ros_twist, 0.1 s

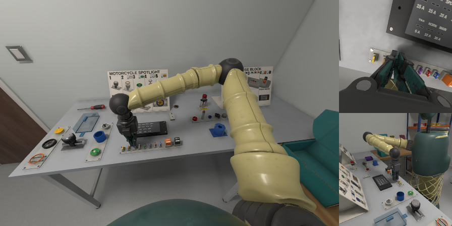R 544 22 48, 0 0 -100, -21 -98 0, 4. Base. Head -20 39. Camera 131 -30 534, 73 -27 -63, -34 -94 0

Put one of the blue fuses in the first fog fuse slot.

twist: {linear: {x: 0.062, y: -0.028, z: 0.094}, angular: {x: 0.01, y: 0.00, z: -0.67}}
gripper: {position: 0.000}
cmd_vel: {linear: {x: 0.000, y: 0.000}, angular: {z: 0.00}}
head: {pan: 0.00, tilt: 0.00}
